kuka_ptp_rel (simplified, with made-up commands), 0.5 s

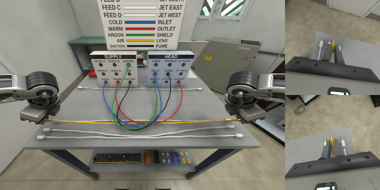R joints 117 68 -127 122 -110 102 -40, 363 -412 75, 1 -57 -82, -100 -1 -1, 13. L joints 116 69 -126 123 -110 102 -39, 359 410 75, 1 57 -82, 100 0 1, 13. Torso joints 341. Base. Head 0 40. Camera 125 0 404, 76 0 -64, 0 -100 0

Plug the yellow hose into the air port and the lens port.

R: PTP_REL {A1 6.05, A2 -3.43, A3 4.78, A4 -1.02, A5 3.23, A6 1.08, A7 -13.50}
R: GRIP(0.5)
L: PTP_REL {A1 3.97, A2 -0.70, A3 4.58, A4 1.67, A5 -1.57, A6 -1.50, A7 -9.37}
L: GRIP(0.4)
SET_torso({t1 1.2})
